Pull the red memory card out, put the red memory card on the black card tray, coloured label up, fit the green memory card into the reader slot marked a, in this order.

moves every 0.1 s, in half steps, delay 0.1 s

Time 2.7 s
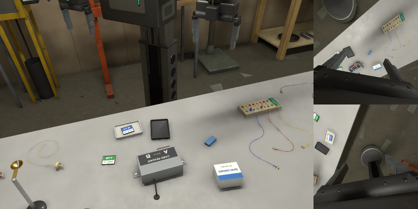C537 R423577472500600500416500554110e402480532 L538577428500600500584500446110e578494474

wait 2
L504502500
L508504500500502504500
L514508500500502506500
L520512499500502508500
L524516497498504510500
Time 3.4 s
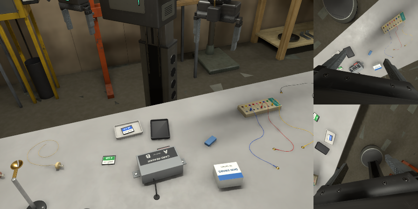C537 R423577472500600500416500554110e402480532 L540578428497600500584502445110e582497475

L526522497498506512500e539534515
L526528499499508516500e543540517
L526536499501510518500e547550514
L524544499501512518500
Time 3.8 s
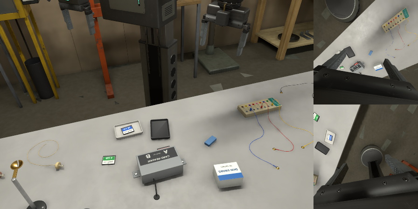C537 R423577472500600500416500554110e402480532 L544582427490600500581508442110e588502477

L520552499499516520500
L512560500499518522500e546582504
L500566500499522524500e542590499
L486574498497526524500e532596489
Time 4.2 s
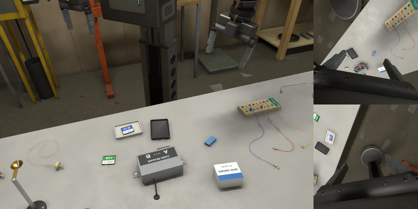C537 R423577472500600500416500554110e402480532 L548593427475597502572520434110e599520479

L472578497495532524500e524596485
L456580495495536524500e511600474
L440580496493540524500e501600466
L424576495491544524500e491600456
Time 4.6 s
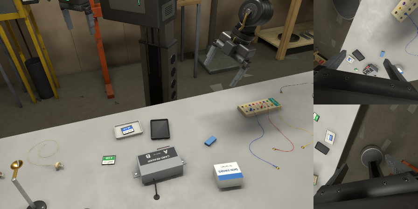C537 R423577472500600500416500554110e402480532 L542608426460591506552528419110e601538474

L410570493487550522500e472592447
L398564493485554521500e462586437
L392556494483556519500e450572434
L384546492481558517500e438556428
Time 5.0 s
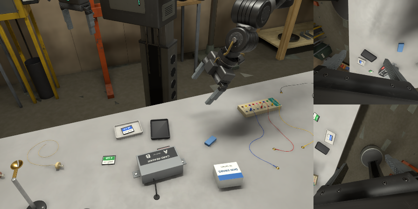C537 R423577472500600500416500554110e402480532 L525621425450585514518526405110e595555463

L384532490476562513500e425536424
L386522490472564509500e417522423
L390516490470566507500e411506425
L402510487470564503500e410490431
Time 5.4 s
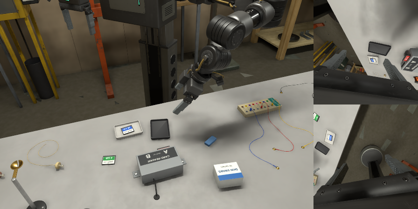C537 R423577472500600500416500554110e402480532 L503627423450584522477511403110e580560449

L415504485468562499500e412474437
L433500480468560493500e412458445
L453498476468556489500e418448457
L469494471469552485500e423442463
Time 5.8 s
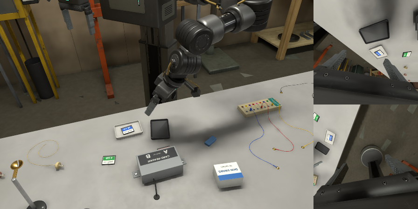C537 R423577472500600500416500554110e402480532 L490628420459588523444496417110e567556440

L485492466471548483500e429436472
L499488462473542481500e439434480
L511482458473538479500e443434486
L519478455475534479500e452436492
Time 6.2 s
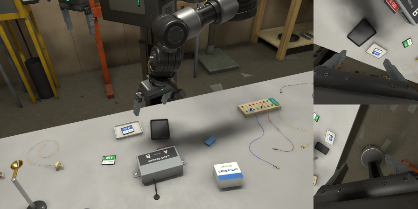C537 R423577472500600500416500554110e402480532 L486627413477596515418489444110e551541434

L521478455477530479500e456442495
L523472455479526481500e462448499
L523472461481522483500e468450503
L523472465485518484500e476456505
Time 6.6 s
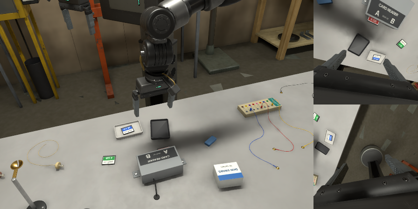C537 R423577472500600500416500554110e402480532 L490622405492600504407494463110e544531433

L521474469488514486500e478462505
L517478475490510490500e484470505
L511484484492506492500
L508490490
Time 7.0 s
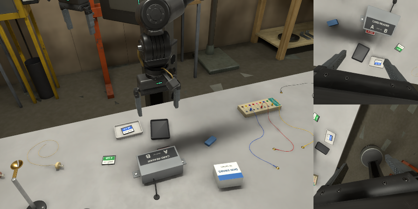C537 R423577472500600500416500554110e402480532 L494618399500600497404499471110e541525434

L504494496498502498500
hold
L500500500
hold
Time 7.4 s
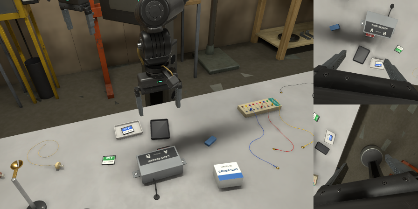C537 R423577472500600500416500554110e402480532 L495617398501600495404500473110e540525434

hold
L500514496500500500460
L500528492500500500460e496530490
L502546486500500498460e492544486
R500500500 L501558480500500500462e494550486
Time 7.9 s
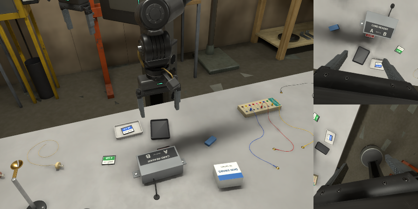C537 R423577472500600500416500554110e402480532 L494619397501600495404500473094e540527434

L501572474e485560484
L501582472
L503582472
L503576472
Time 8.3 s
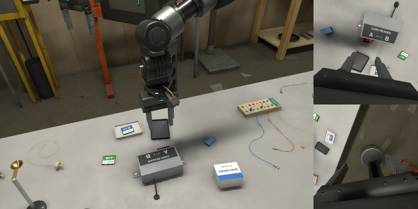C537 R423577472500600500416500554110e402480532 L495634392501600496404500473056e536540430

L503564472
L503550474
L503532478e488532496
L503518482e492524498
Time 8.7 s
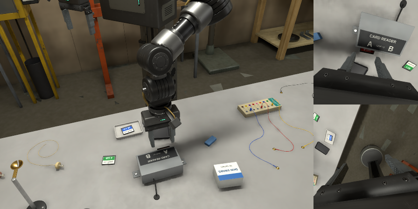C537 R423577472500600500416500554110e402480532 L495645388501600496404500473056e533546429

L504508490e498516500
hold
hold
L498498500500500500474
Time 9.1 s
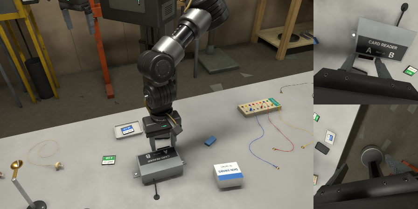C537 R423577472500600500416500554110e402480532 L496647385501600495404500473056e532549429

hold
hold
hold
L500500502
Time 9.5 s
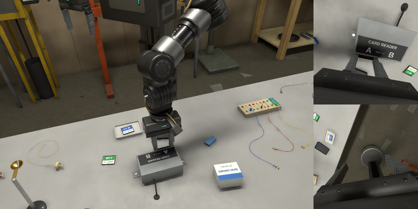C537 R423577472500600500416500554110e402480532 L496647385501600495404500473042e532549429

L498500504
L498500508
L496500514
L495500518
L495498522502500500500
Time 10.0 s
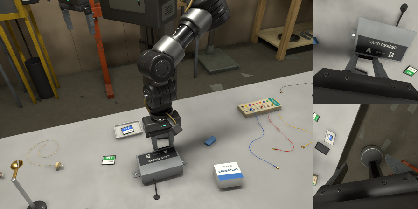C537 R423577471500600500416500554110e402480532 L496647385502600494404500473042e533549429

L493498526
hold
hold
hold
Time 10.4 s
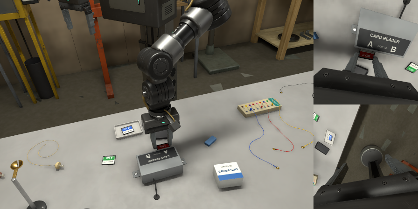C537 R423577472500600500416500554110e402480532 L495647389501600495404500473042e533549429

hold
L500500500
L500500502
L498500510
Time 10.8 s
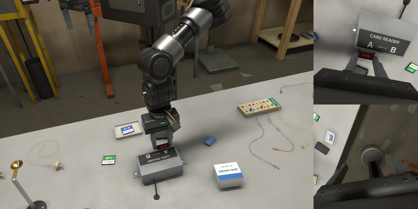C537 R423577472500600500416500554110e402480532 L495647389501600495404500473042e533549429

L495500518
L493500526
L491500532
L491498536500494500500
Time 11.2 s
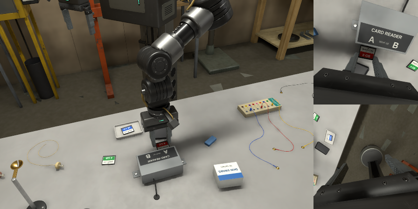C537 R423577472500600500416500554110e402480532 L494647392502600495404500473042e535549429

L489496536500486500500
L493496532502474500500
L495498528502468502500
L497500524502464502500
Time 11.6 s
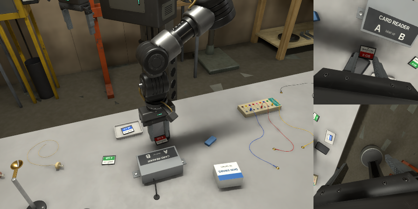C537 R423577472500600500416500554110e402480532 L492646399502600496409500459042e537549430

L499500522500462500500
L497500522502460500500
L497500522502460502500
L497500524502460502500
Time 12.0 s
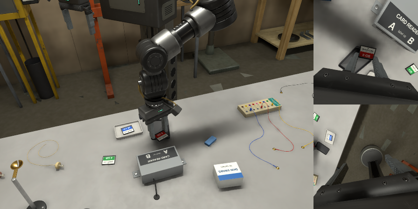C537 R423577472500600500416500554110e402480532 L492647403502600497422500437042e539550430

L499500522500462502500
L499500522502460500500e504500500
L499500522502460500500e504498498
L497500522502460500500
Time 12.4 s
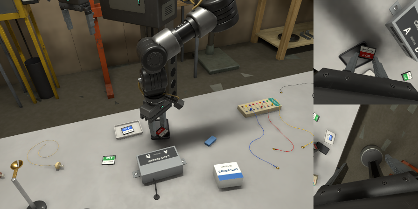C537 R423577472500600500416500554110e402480532 L492647407502600498441500419042e540551430

L497498522500462502500
L497500522502462502500
L497500522502462502500
L497500520502462500500
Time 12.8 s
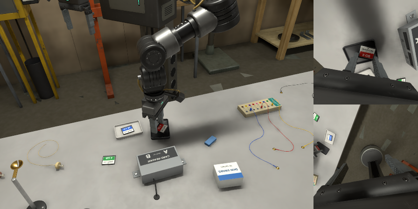C537 R423577472500600500416500554110e402480532 L491647411501600499463500407042e541552431

L499500520500466500500
L499500516500472500500
L498500512500478502500
L498500506
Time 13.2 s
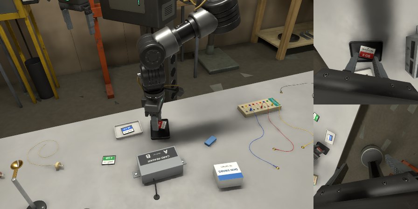C537 R423577472500600500416500554110e402480532 L491647414501600500482500402042e542553431

hold
hold
hold
L500508500
L500516500
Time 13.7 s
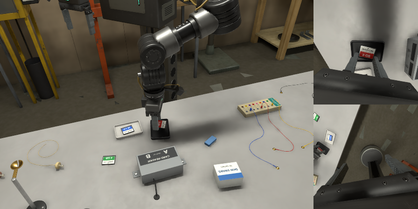C537 R423577472500600500416500554110e402480532 L490647414501600500484500401042e543553431

L500524500500500502500
L500522498
L500518498
L500512498500500500510
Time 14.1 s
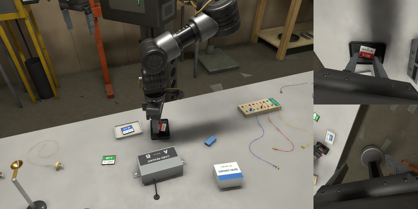C537 R423577472500600500416500554110e402480532 L490651414500600500484500401042e543555431

L500506500500500500509
hold
hold
L500500502
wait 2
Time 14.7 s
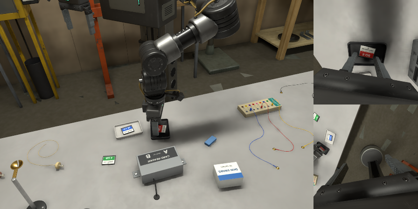C537 R423577472500600500416500554110e402480532 L490652414500600500484500401051e543556431

hold
L498478500
L494460496500504500505
L482456487498516500500
L469470479498530498500e466476491
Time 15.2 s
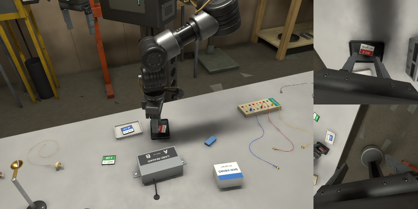C537 R423577472500600500416500554110e402480532 L489647413500600500481500402051e542554431

L461482471498538498500e454478490
L455488468498542498500
L455490465498544498500
L455494468498544498500
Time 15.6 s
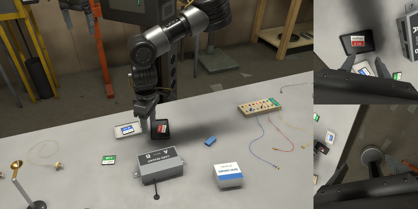C537 R423577472500600500416500554110e402480532 L481644408501600499455499411056e533550429

L457494467498542498500
L457498467498542498500
L455500468498544498500
L455500468498544498500
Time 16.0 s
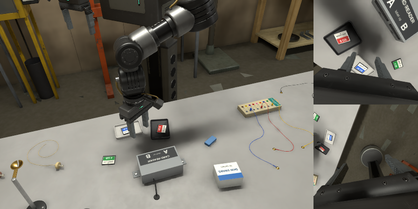C537 R423577472500600500416500554110e402480532 L474643402501600498435499424056e525549428

L455498468498542498500
L455498468498542498500
L455500468498542500500
L455500468496542500500
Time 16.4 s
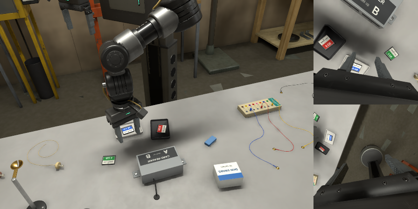C537 R423577472500600500416500554110e402480532 L465643395501600496414499448056e510549429

L457502467496544498500
L455502468496544498500
L455506470498542498500
L457508469498540498500
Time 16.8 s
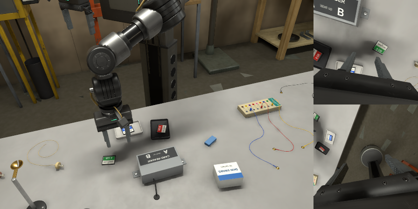C537 R423577472500600500416500554110e402480532 L456644389501600494403499475056e498550431

L463510473498536498500
L469510477498530500500
L479508485498520500500
L490504492
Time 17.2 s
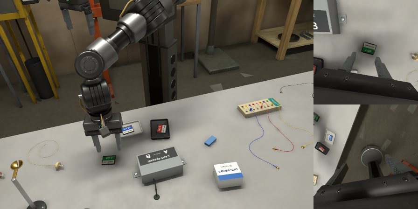C537 R422577472500600500416500554110e402480532 L451646385500600494400500494056e488553434

L496500496498504500500
hold
hold
hold
L500514502
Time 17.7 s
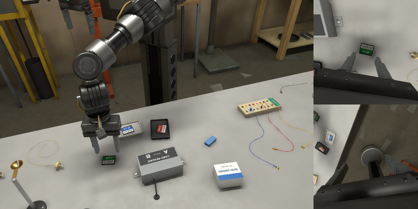C537 R423577472500600500416500554110e402480532 L450646384500600493400500497056e486554435

L500530502
L502540502
L502534498
L500522498
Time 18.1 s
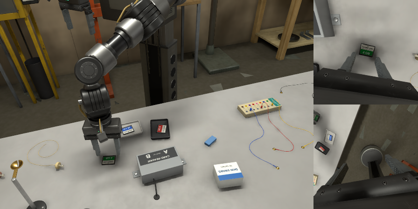C537 R423577472500600500416500554110e402480532 L450651384500600493400500497056e485559436

hold
L500502500
L500502500500500500474
hold
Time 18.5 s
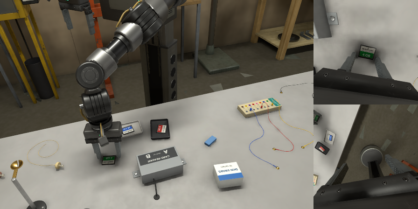C537 R423577472500600500416500554110e402480532 L450653384500600493400500497056e484560436

hold
hold
hold
hold
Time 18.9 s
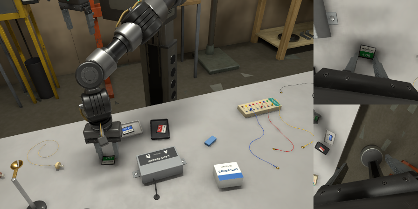C537 R423577472500600500416500554110e402480532 L450653384500600493400500497042e484560436

L502498500
L500490500
L500476502
L500460506
L500460508
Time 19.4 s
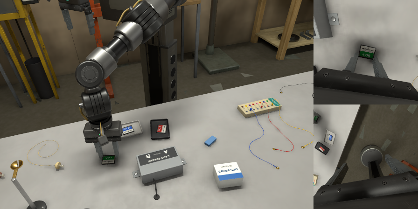C537 R423577472500600500416500554110e402480532 L450651384500600493400500497042e486557435

hold
L500492502
hold
hold
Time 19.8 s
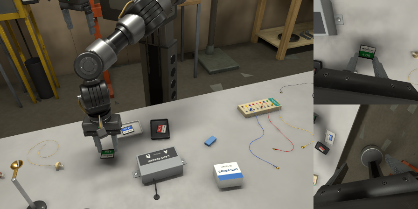C537 R423577472500600500416500554110e402480532 L450646385500600493400500497042e487554435

L514500506500498500500
L532500511500496500500
L557498514500492500500
L575500517502488502500
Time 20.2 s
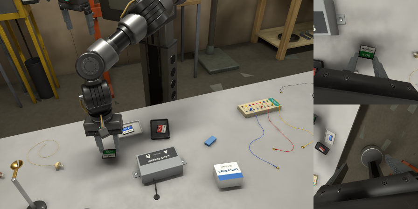C537 R422577472500600500416500554110e402480532 L453646386501600493400500495042e494552432

L591500523502486502500
L601500527502484500500
L607500528500482500500
L605500528500482500500
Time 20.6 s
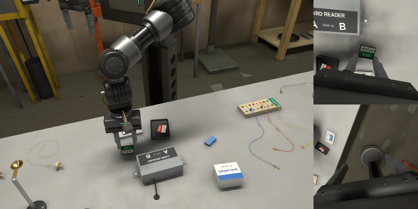C537 R423577472500600500416500554110e402480532 L471646390501600493401500486042e516549429

L601500525500484500500
L589500517502486500500
L572502502502490500500
L552500490502492500500
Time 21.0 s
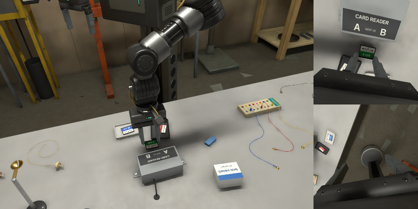C537 R423577472500600500416500554110e402480532 L489647394501600493403499475042e534549429

L530500485
L512500488
L502500494
hold
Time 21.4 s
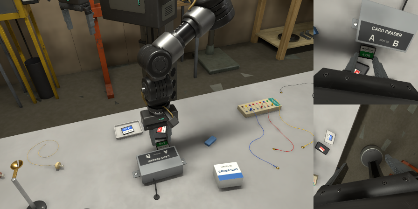C537 R423577472500600500416500554110e402480532 L494647392501600494404500473042e536549429

hold
L500498496
L502498492498500500500
L502500490
L504500490
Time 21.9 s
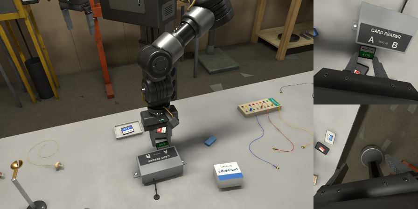C537 R423577472500600500416500554110e402480532 L494647391501600494404500473042e535549429

hold
hold
hold
hold
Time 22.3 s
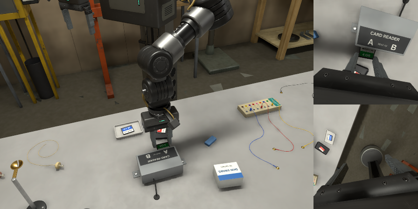C537 R423577472500600500416500554110e402480532 L495647390501600493404499473042e535549429

hold
L502500496
L502500490
L503500484
L505500482
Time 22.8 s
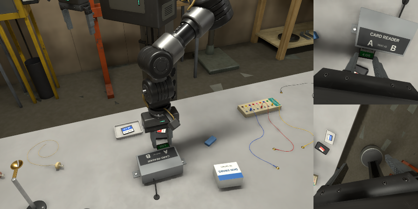C537 R423577472500600500416500554110e402480532 L495647388501600493404500473042e534549429

L505500480
L505500480
L505500480
L507500476
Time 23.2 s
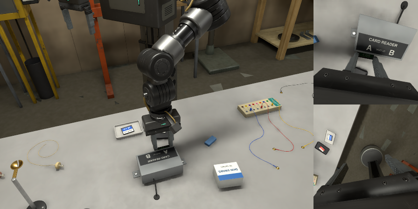C537 R423577472500600500416500554110e402480532 L496647386501600495404500473042e533550429

L507500476
hold
L504500488
L502500494
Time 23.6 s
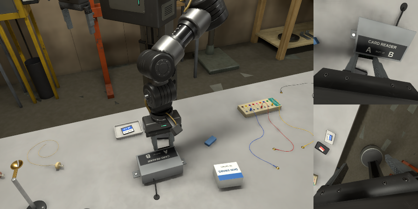C537 R422577473500600500416500554110e402480532 L496647385501600496404500473042e532550429

L500500500
L498500502
L498500504
hold
